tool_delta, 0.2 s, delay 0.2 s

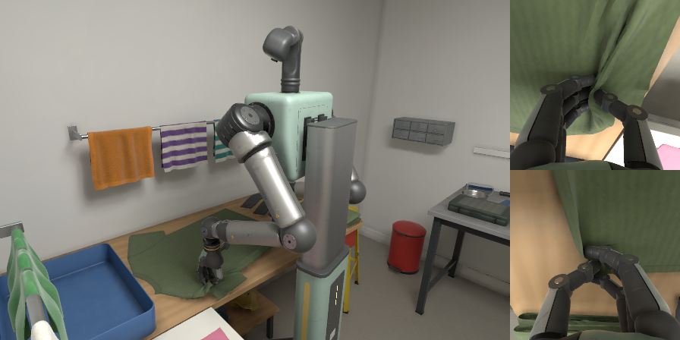R 131 743 1373, -2 100 1, -79 -2 62, 0, tips 0 0 141, 23 -4 141, 0 15 148, -23 -7 140. L -159 753 982, -4 100 4, 78 6 -62, 2, tips 0 6 140, 23 -9 144, 0 -13 146, -23 -9 144. Base. Camera 1550, 0 30 95, 100 -1 0

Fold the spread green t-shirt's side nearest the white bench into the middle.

R500500500t500517489i500497499m500476490r500500501 L500498501500500500498t500484491i500508497m500514495r500509497 B500500500
